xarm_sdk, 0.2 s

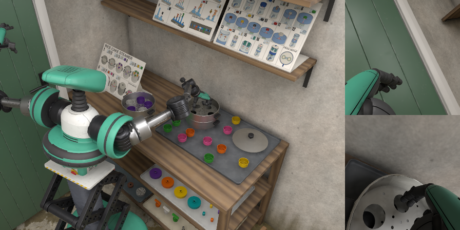R 710 -301 895, -2 -1 -100, 86 -52 -1, 87, tips 15 -4 124, 24 98 125, 6 98 125, -10 40 66, -21 39 60. L 149 471 1382, 72 30 -62, -44 -49 -75, 96, tips 15 12 123, 21 -106 124, 4 -106 125, -13 -107 122, -28 -104 102. Base. Camera -699 -896 2052, 68 38 -63, 49 -87 0
right.set_servo_cartesian([710.2, -301.2, 895.5, -179.4, 1.1, 58.8])
right.set_gripper_position(766)
right.move_thumb(15.3, -3.6, 124.4)
right.move_index(23.5, 97.7, 125.2)
right.move_middle(6.1, 98.1, 125.4)
right.move_ring(-9.8, 40.0, 65.7)
right.move_little(-21.3, 39.2, 59.7)
left.set_servo_cartesian([149.2, 471.3, 1382.5, -129.5, -12.4, -57.1])
left.set_gripper_position(850)
left.move_thumb(15.1, 12.0, 123.1)
left.move_index(21.1, -105.7, 124.2)
left.move_middle(4.0, -106.2, 125.3)
left.move_ring(-12.5, -106.9, 121.5)
left.move_little(-28.1, -104.4, 102.2)
base.move(0.0, 0.0, 0.0)

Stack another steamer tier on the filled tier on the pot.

right.set_servo_cartesian([709.0, -300.8, 876.1, -179.5, 1.1, 58.8])
right.set_gripper_position(769)
right.move_thumb(15.2, -4.1, 125.1)
right.move_index(23.6, 97.8, 125.2)
right.move_middle(6.1, 97.4, 125.4)
right.move_ring(-9.8, 40.0, 65.8)
right.move_little(-20.6, 39.0, 59.2)
left.set_servo_cartesian([149.0, 471.3, 1382.5, -129.5, -12.4, -57.1])
base.move(0.0, 0.1, 0.0)
